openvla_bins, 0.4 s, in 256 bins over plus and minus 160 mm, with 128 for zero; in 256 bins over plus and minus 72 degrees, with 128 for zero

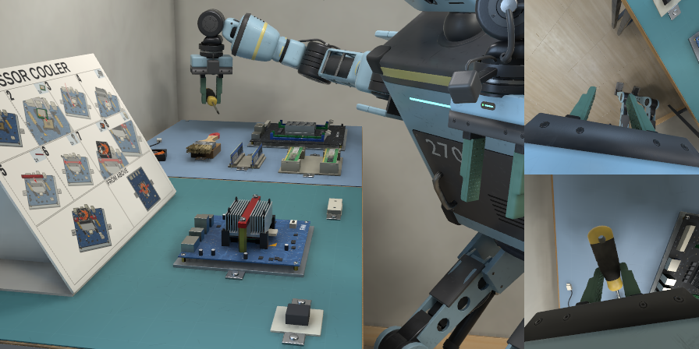R -143 -212 1623, -4 94 34, 97 -4 22, 30. L 259 27 651, 0 96 28, -46 -25 85, 54. Base. Camera 348, 1 -96 -28

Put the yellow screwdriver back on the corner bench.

120 170 172 121 160 136 1 128 128 128 128 128 128 125 128 128 128
